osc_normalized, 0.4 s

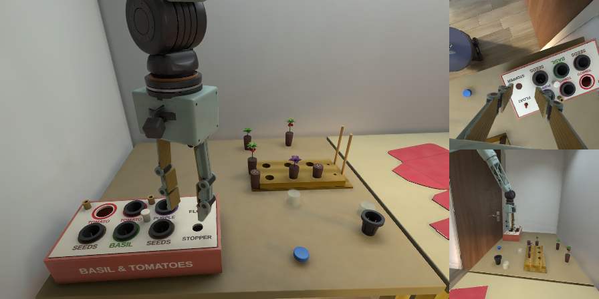R 691 -511 142, 2 -1 -100, 89 -45 2, 64. Base. Camera 606 -108 487, 1 -88 -48, -100 1 -4

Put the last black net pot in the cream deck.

[-0.588, -0.043, -0.011, -0.007, 0.006, 0.169, 0.27, 0.000, 0.000, 0.000]
